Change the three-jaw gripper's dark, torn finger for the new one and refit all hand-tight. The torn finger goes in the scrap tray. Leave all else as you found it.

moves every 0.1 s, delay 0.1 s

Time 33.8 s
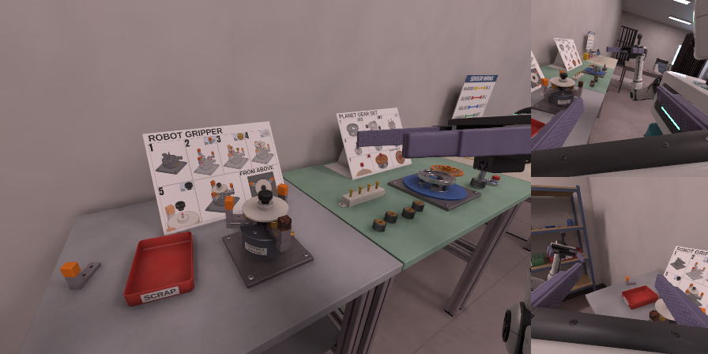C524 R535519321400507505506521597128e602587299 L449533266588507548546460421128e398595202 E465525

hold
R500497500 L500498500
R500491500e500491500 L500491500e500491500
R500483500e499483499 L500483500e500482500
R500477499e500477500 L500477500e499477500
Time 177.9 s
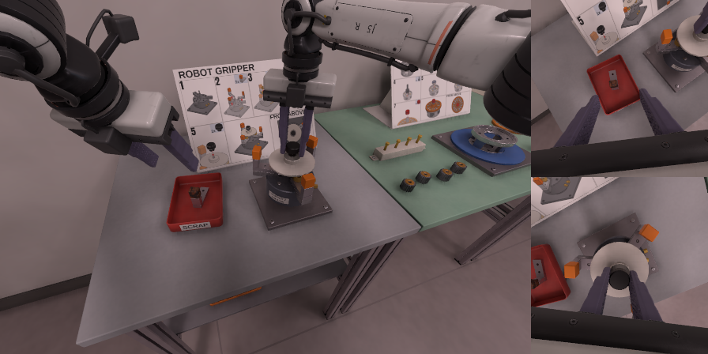C544 R517581354500600500593500462032e567519298 L459569329508588546599500484070e385523271 E499543

R500501499500559500500
R500501499500559500500
R500501499500559500500
R500501499500559500500
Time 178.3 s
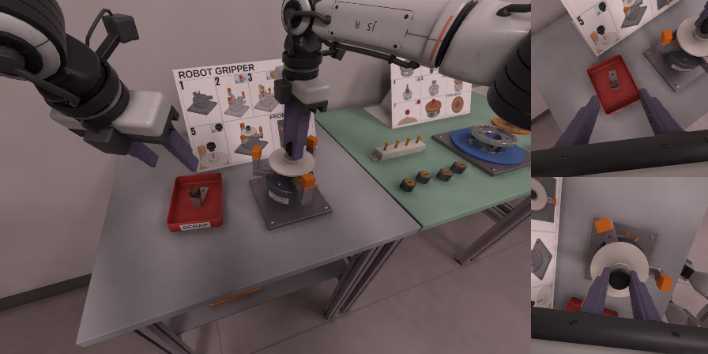C544 R517581354500600500529500404032e567517298 L459569329508588546599500484070e385523271 E499543

R500501500500555500500
R500501500500535500500
hold
hold
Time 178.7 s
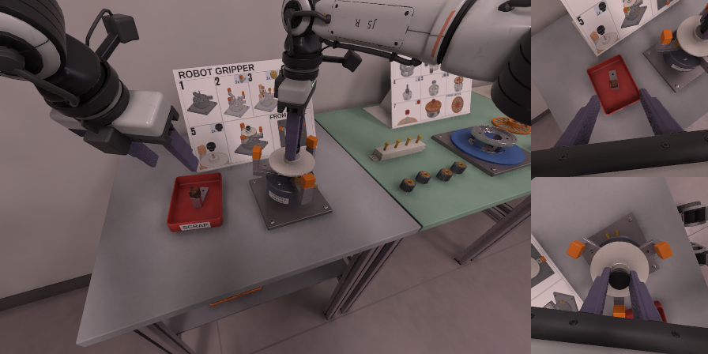C544 R517581354500600500466500406032e566516297 L459569329508588546599500484070e385523271 E499543

hold
R500501500500500500513
hold
hold
hold
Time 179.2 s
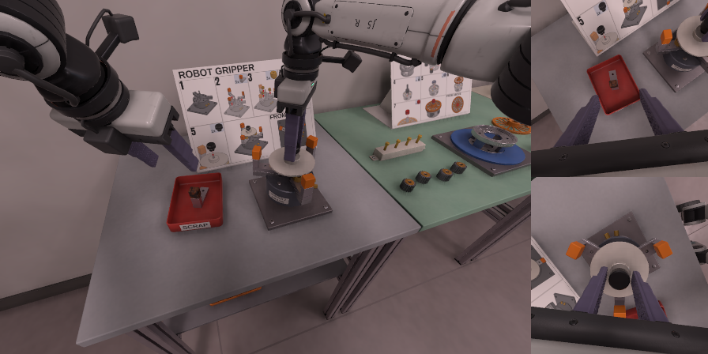C544 R517582354500600500465500406045e566516297 L459569329508588546599500484070e385523271 E499543

R500500500500487500500
R500500500500463500500
R500500501500447500500
R499500501500442501500
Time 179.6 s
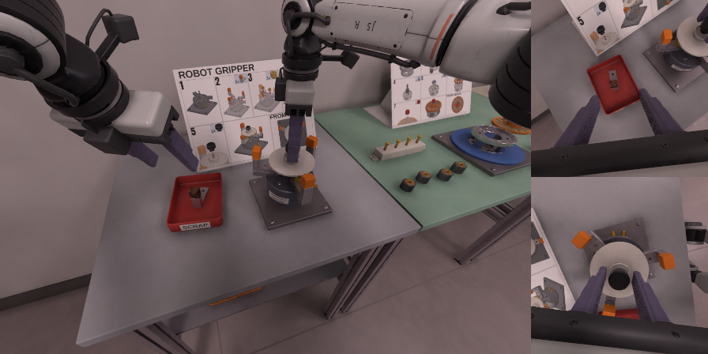C544 R517582354500600500501500400045e566517298 L459569329508588546599500484070e385523271 E499543

R500499500500441500500
R500499500501441500500e502500500
R500500500501441500500
R500500500500441500500
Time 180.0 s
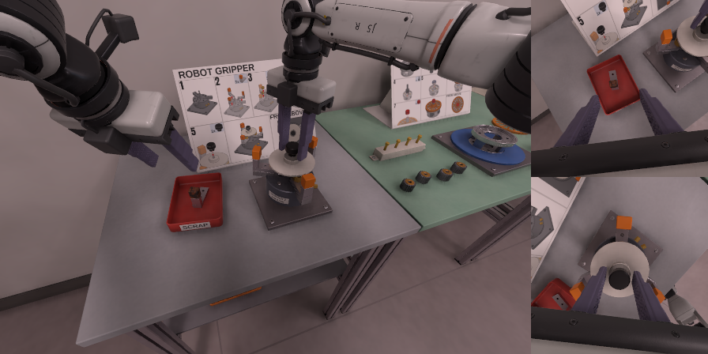C544 R517581354500600500578500437045e567518298 L459569329508588546599500484070e385523271 E499543

R500500500500441500500
R499500500500441500500
R500500500500441500500
R500500500500441500500
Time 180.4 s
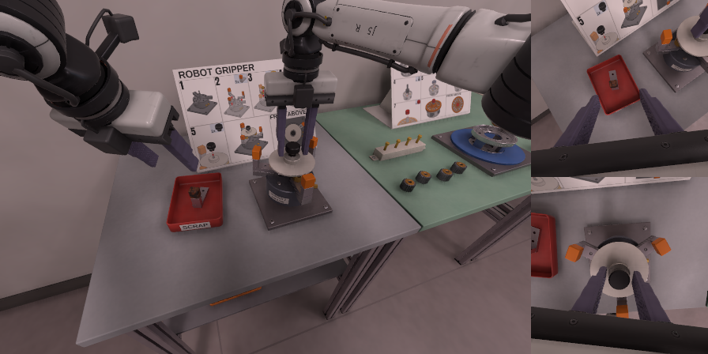C544 R517581354500600500598500521045e567520298 L459569329508588546599500484070e385523271 E499543

R500500500500441500500
R500500500500441500500
R500500500500441500500
R500500500500442500500
